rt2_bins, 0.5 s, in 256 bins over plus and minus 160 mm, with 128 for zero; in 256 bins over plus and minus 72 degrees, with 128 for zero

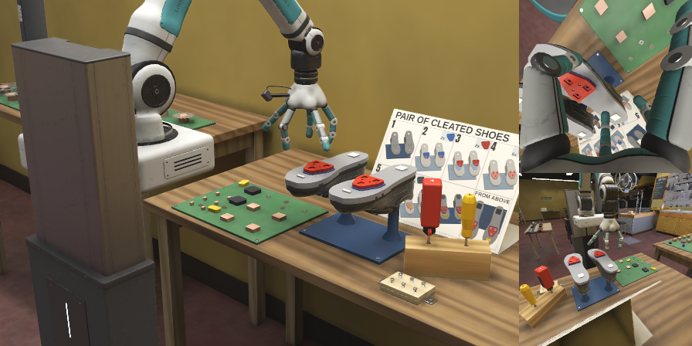R 535 -36 242, -1 0 -100, 100 -9 -1, 105, tips 0 -64 147, 112 -37 129, 35 48 147, -34 47 147, -113 -37 129. Base. Camera -800 -1197 809, 66 66 -35, 70 -71 -2

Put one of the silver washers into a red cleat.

0 141 159 121 128 128 110 146 128 139 128 128 128 128 120 117 122 137 117 121 128 128 128 128 128 128
